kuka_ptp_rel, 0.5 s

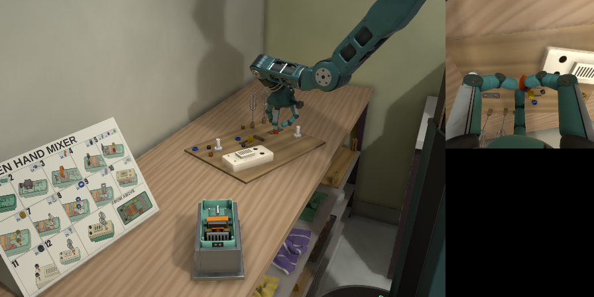R joints 44 30 61 -35 -113 -59, 343 -345 104, 0 -5 -100, 99 14 -1, 16, tips 0 -14 134, 15 9 137, -15 9 137. Torso joints 824. Base. Camera 511 1020 702, 2 -89 -45, -100 -2 -1

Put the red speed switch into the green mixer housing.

PTP_REL {A1 -15.02, A2 0.67, A3 0.94, A4 -0.90, A5 -0.16, A6 -2.94}
GRIP(1.2)
